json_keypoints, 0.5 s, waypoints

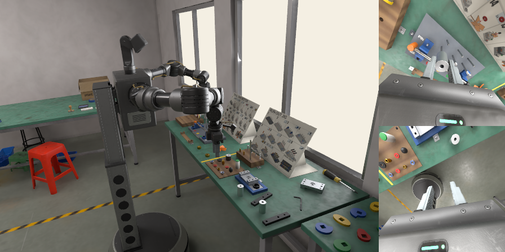R 364 -432 217, 0 0 -100, -17 -98 0, 41. L 614 342 155, 1 0 -100, 47 -88 0, 29. Base. Camera -83 -1491 810, 27 89 -36, 95 -31 -7
{"right": {"points": [364.0, -431.6, 336.8, 369.1, -401.6, 216.8, 358.5, -461.6, 216.8]}, "left": {"points": [612.8, 342.0, 275.4, 625.1, 320.8, 155.4, 602.2, 364.0, 155.4]}, "base": [0.0, 0.0, 0.000]}

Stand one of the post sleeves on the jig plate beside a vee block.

{"right": {"points": [364.0, -432.1, 336.5, 369.1, -402.0, 216.5, 358.4, -462.0, 216.5]}, "left": {"points": [614.8, 342.6, 258.2, 619.0, 333.5, 138.2, 609.5, 351.4, 138.2]}, "base": [-0.1, 0.0, 0.000]}
